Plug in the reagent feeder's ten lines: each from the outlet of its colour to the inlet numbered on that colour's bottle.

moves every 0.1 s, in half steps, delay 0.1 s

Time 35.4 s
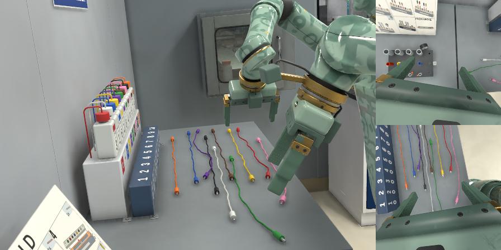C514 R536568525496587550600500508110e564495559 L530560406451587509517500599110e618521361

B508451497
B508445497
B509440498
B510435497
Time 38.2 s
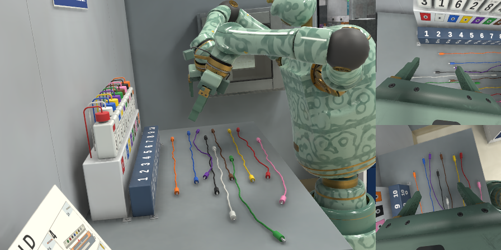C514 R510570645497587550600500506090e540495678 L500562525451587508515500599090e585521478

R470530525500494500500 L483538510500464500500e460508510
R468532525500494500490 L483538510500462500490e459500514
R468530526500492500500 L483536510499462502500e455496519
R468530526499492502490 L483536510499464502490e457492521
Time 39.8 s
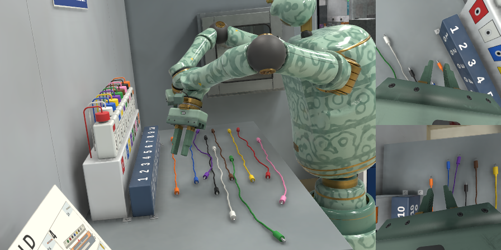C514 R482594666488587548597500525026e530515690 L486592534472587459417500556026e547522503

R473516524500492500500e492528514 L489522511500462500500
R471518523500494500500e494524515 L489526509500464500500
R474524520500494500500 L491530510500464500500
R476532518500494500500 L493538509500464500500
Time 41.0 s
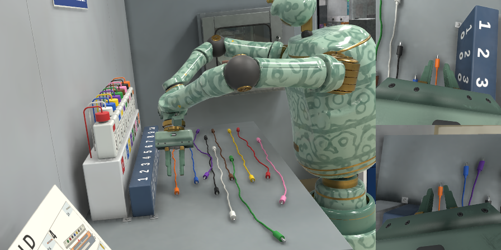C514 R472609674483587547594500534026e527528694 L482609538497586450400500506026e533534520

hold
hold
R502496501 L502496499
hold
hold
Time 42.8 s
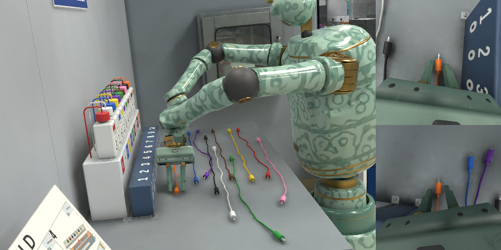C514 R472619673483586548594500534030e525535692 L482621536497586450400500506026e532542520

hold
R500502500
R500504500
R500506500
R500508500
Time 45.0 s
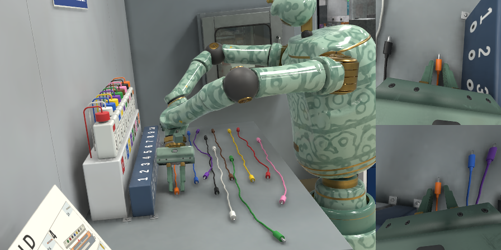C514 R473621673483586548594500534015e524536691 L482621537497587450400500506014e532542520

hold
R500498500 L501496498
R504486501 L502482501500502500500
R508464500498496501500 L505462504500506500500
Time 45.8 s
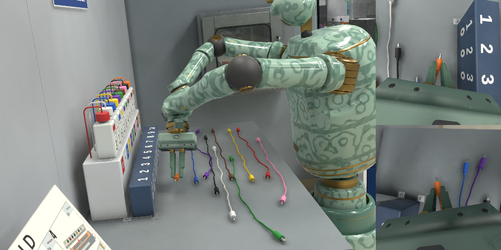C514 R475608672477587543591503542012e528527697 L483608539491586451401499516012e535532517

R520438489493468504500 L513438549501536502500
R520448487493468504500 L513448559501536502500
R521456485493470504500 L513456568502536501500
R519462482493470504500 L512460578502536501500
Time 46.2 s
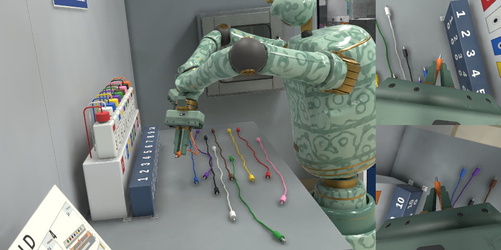C514 R479595670465588532578509562012e536518707 L486594549477587456409497542012e538523517

R518468480493468504500 L512466586501536502500
R518472478493468504500 L514472593501536502500
R517476478493470504500 L514480599504538501500e487494540
R517480478493470504500 L513484605504536501500e485498546
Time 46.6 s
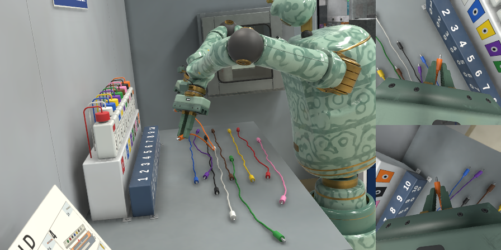C514 R483587665456588518561515577012e542515714 L489587567465587465424496564012e537517524

R515482475492470506500 L512492607501534502500e482502557
R513486477493472504500 L512498609501532502500
R509490475493474504500 L511502611504532501500
R509492475493476504500 L512508609504530501500
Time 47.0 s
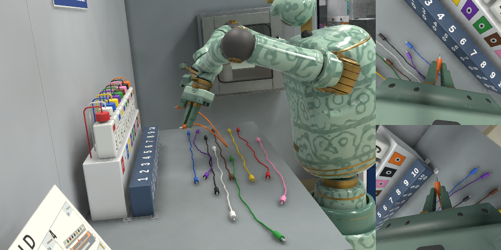C514 R486584660450587503542522588012e546516720 L491585590457587476443494582012e533517536

R507496475493476502500 L510516606501526502500
R502498476493476502500 L508522606501526502500
R494500476495478505500 L502528606504526501500
R480502474495476505500 L491534599504528501500
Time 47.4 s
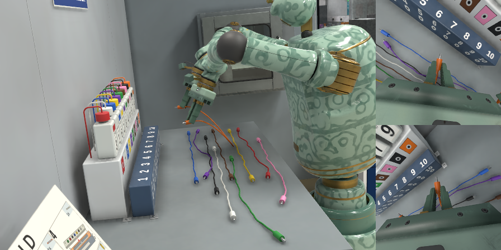C514 R487583655449585489525527593012e548518723 L494588614452587486461493592012e531520552

R457508476493474504500 L474546586503530503500
R433512480493474504500 L456558569503530503500
R415516483495478505500 L438562537501526502500e491566518
R408516487495482505500 L431562510501522502500e489568501
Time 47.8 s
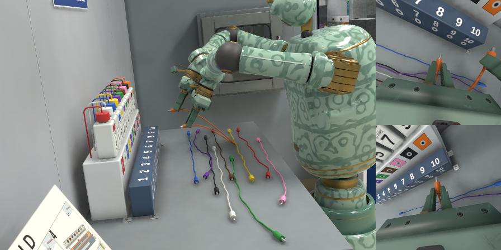C514 R478584650450583476507532595012e545523722 L489598633450587498481491598012e530530565

R415512491495488503500 L433554496501516502500
R429510495497492503500 L441544494501510502500
R449506496499494502500 L456530494
R469504498 L471520494502502501500
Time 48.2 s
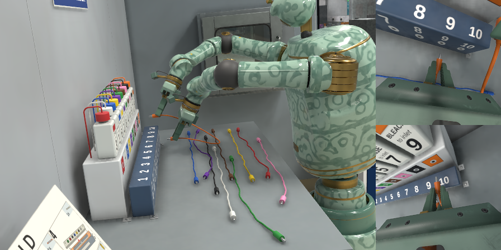C514 R460588648451581468497534594012e537528715 L475610635450586505494490599012e528542567

R484500498 L485510496
R494500498 L493504496
hold
hold
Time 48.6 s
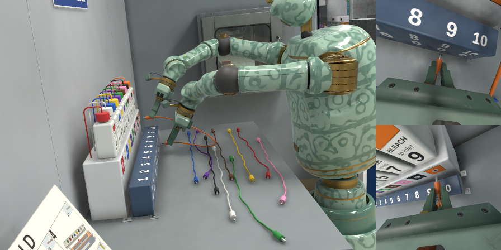C514 R456589648451581468495534594012e535530713 L471613634449586507495489599012e528546567

R500498500 L500498500
hold
hold
R493498502499500502500 L498500499499502502500
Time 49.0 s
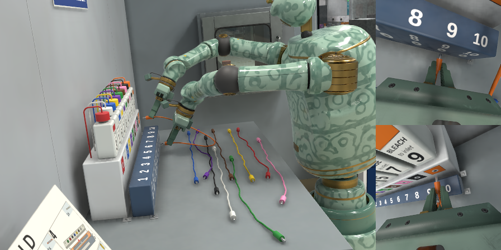C514 R455589648451581468495534594012e535530712 L471613634449586506495489599012e528546567

R487498503499498502500 L494500500
R483500502 L490498499
R484500500 L490498499500502500500
R485498500 L490498499
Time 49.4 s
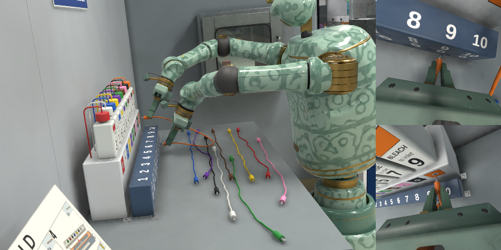C514 R453589648451581467494534594012e534531712 L469613634449586507496490599012e528546568

R485498500499500502500 L488498499
R485498500 L486498498
R484500500 L484498498499500502500
L488498499
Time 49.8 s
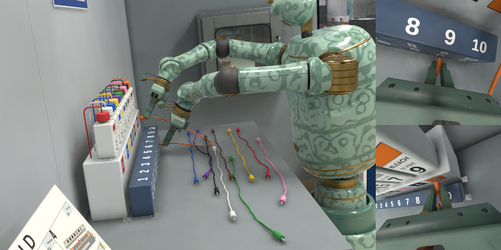C514 R450588648451580467494535594012e533532710 L467613634449586507497490599012e529547569

hold
hold
R491500502 L490498499
R485500500501500502500 L484498500501500504500
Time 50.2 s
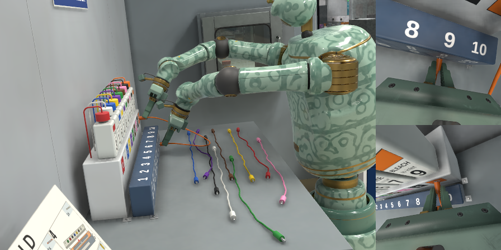C514 R449588648451580467494535594012e532532709 L466613634449586507497490599012e529547569

R484500500501500504500 L480500499
R479500500 L479500500500500506500
R475500499498502506500 L477500500
R471500500 L473500499
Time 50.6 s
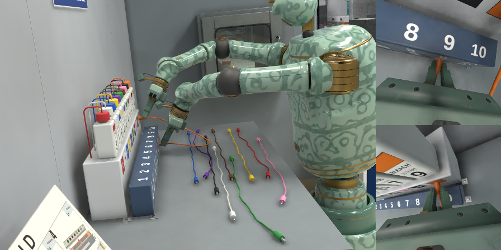C514 R448588648451581467493534594012e532532708 L465613634449586506496490599012e529548570

R469500500 L473500499500502506500
hold
L473500499
hold
R471500500
R479500500 L482500499500502506500
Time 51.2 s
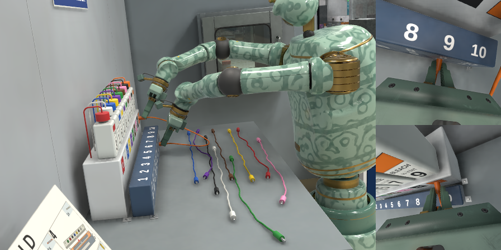C514 R448588648451581467493534594012e531533708 L465613634449586506496490599012e529549571

R487500501499504504500 L492500500501502504500
R494500500499502502500 L498498499501502502500
R498500499 L500498500
R500500500500502500500 L502498501500500500500
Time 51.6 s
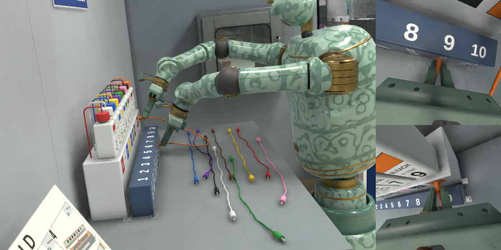C514 R448588648451581467493535594012e532532709 L465613634449586507496490599012e529548570

R498500499500502500514 L500498500500500500514
hold
hold
hold
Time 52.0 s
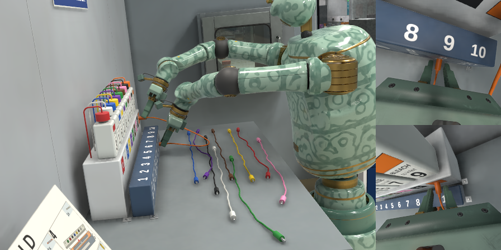C514 R448589648451580467494535594026e532532709 L465613634449586507496490599026e529547570

R504496501 L504496499
R511486507 L511486499
R517476513500502500500 L518470497500498500500
R528464520502506499500 L533444493500494500500
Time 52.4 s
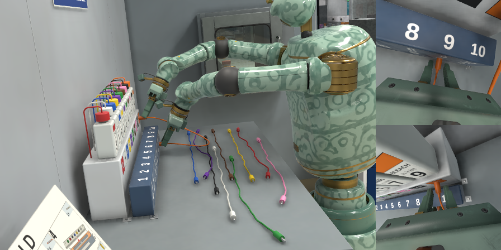C514 R449588649451580467494535594026e533531710 L466612634449586507496490599026e529546569

R536458528502512499500e528460526 L547424486498492499500
R540462534503520497500 L557412480498488499500
R539472538504526495500 L559412475498482499500
R539482538504530493500 L553426465499478498500
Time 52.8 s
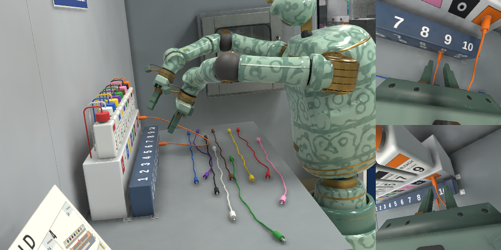C514 R456580654449581473503533594026e538524715 L475597631448586504491490599026e529533563

R539490540506534493500 L548442455499474498500e508454471
R537498539506536493500 L540460447497474497500e508462471
R536502537506538493500 L532472444497474497500e508468471
R536506537506538493500 L526484443499474498500
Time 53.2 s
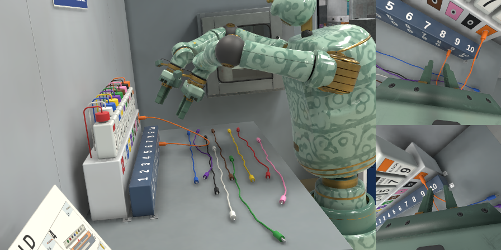C514 R464578663448584488527530592026e544519719 L485584622449586494474491596026e531522557

R534506534506536493500 L525490440499472498500
R534508534506536493500 L523496438497472497500
R534508534506538493500 L521500439497474497500
R534510534506538493500 L519502439499474498500
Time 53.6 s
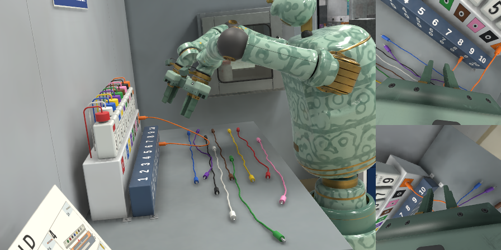C514 R471579670451587506553524581026e546515719 L490582610453587483455493589026e532517550

R535512532506536493500e501496498 L519504439499474498500
R535514532506536493500e498506501 L518508441499474498500
R535516532506536493500e494508498 L518510443496474499500
R533518532504538493500 L518512443496474499500
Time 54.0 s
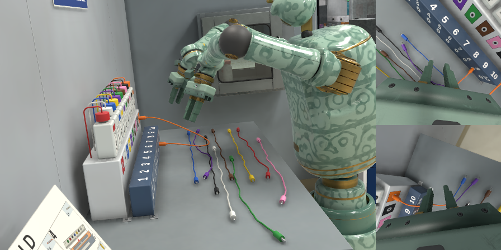C514 R478582678459589522574518565026e546515719 L494583597458587474439494579026e533516543

R533518530504538493500 L520514443499474498500
R533522530506536493500 L519518445499474498500
R533524530506536493500e489514495 L517522447499474498500
R531528529506538493500e489522501 L516526448499474498500
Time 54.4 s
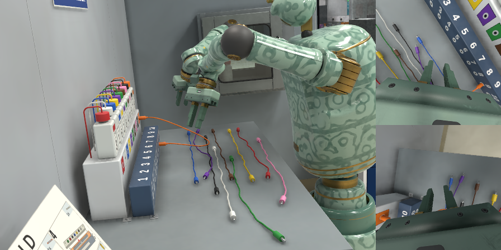C514 R486587684472589535590512542026e545515718 L497586584465587465425496566026e534516537

R532530527506538493500e490518499 L518530449496474499500
R532534525506536493500e488518497 L518534451496474499500
R531538523506536493500e488518497 L517538453499474498500
R529546523504536493500 L515544454499476498500
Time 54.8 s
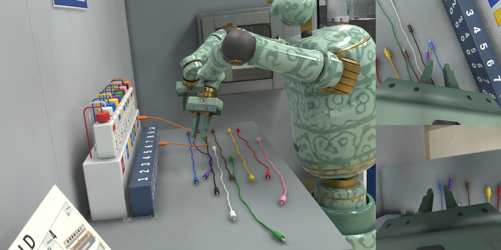C514 R492593690487589544599506516026e543520718 L501593573473587458414498550026e533519531

R529552523504536493500 L514552456498476499500
R526554520505532495500 L514554464498478499500
R517552513505524497500 L511550476498482499500
R511536507503514497500 L508536488500490500500
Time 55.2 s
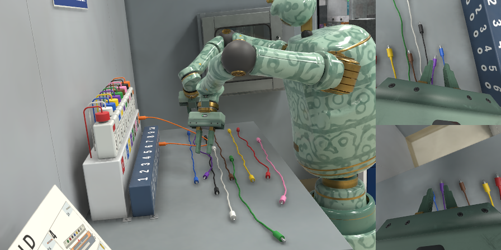C514 R498604695504587549599502490026e540526717 L504604564482586453406499534026e532526527

R505520504501506498500 L505520495500496500500
L503506497
hold
hold
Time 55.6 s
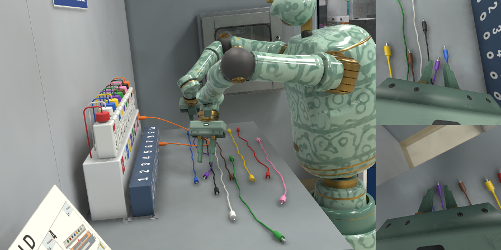C514 R500610696508587549599500483026e538529716 L504609562485586452404500530026e532530527

R501500498
hold
hold
R500508500 L501510502500498500492
R500518500 L499522502501498498500
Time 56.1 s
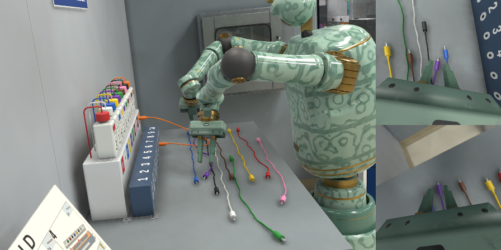C514 R499610696508587549599500483026e538529716 L504609562485586452404500529026e532530527

R500530500 L499534502
R500536500 L499540502502500501500
R500536500 L501536502e496532501
R501528498 L502526501e496528499
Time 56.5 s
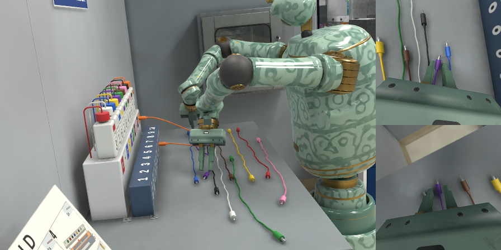C514 R499617696508587549599500483026e537533716 L504617563486587452404500529018e530534528

R501516498 L500516500e498516501
R502510501 L500512500
R500504500
R502504501 L502504501
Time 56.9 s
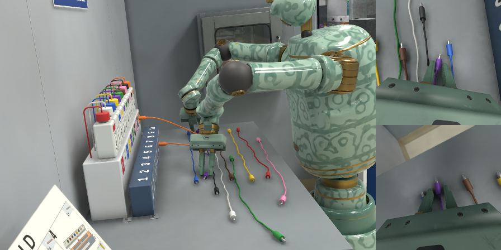C514 R499621696508587549599500483026e536535715 L504621563486587452404500529018e530538528

hold
hold
R502502501500500500474 L500502500500500500482
hold
R496502501 L500502500
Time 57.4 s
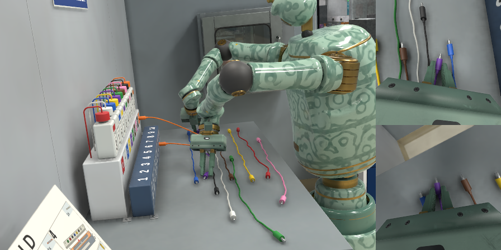C514 R500621695508587549599500483013e535536715 L505621563486587452404500529013e530539528

hold
R498494499 L500494500
R500480500500498500500 L500478500500502500500
R511452499500492500500 L510452501500506500500
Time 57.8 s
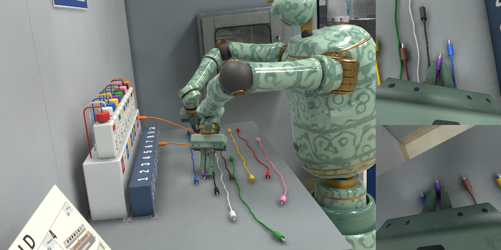C514 R499620695508587549599500483013e535535715 L504620563486587452404500529013e530538528

R526424495500486500500 L526426503500510500500
R542410489500480500500 L542412505500514500500
R558412485501474498500 L555410505500518500500
R567420481501470498500 L564418507500520500500
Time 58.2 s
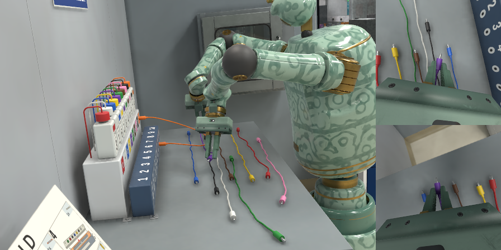C514 R506604694501587550600501496013e541526719 L511604564481587454407499537013e533528525

R570426473501468498500 L568426508499522498500
R563436466501464498500 L564436509499524498500
R551446458501462498500 L556448509498526499500
R536456452501462498500 L547458511498526499500e516472496
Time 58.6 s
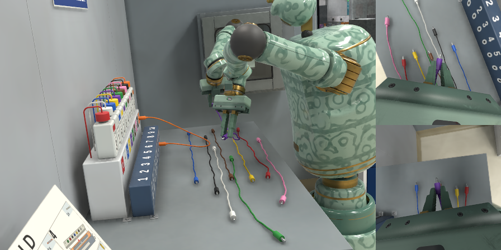C514 R519589687488587548598501522013e550515723 L524589566473587458415500553013e538515522

R521466446501462498500 L541466511500526500500
R512474443501462498500 L528474512501526498500
R507480438500462500500 L516480511501526498500
R500488434500462500500 L503484511500526500500
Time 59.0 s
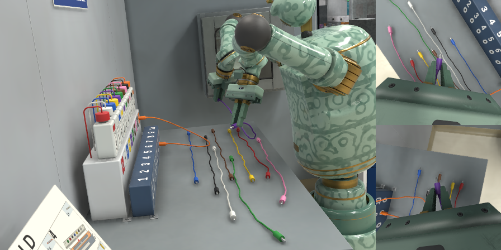C514 R523582676476586544587500549013e550509718 L531582568466587464427500569013e542510521

R492496431498462499500 L487488511500526500500
R487502428498462499500 L468492510500526500500
R481508424500462500500 L454494510500524500500
R472514420500462500500 L440498508500526500500
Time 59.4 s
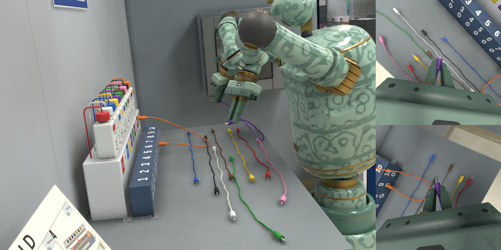C514 R521582661464586535570500571013e544506709 L527580570460587471442500581013e544508519

R463518415498462499500 L428500507500526500500
R453522413498460499500 L417504508499526502500
R443526414498460499500 L408506510501526502500
R432530415498462501500 L402508508502526501500
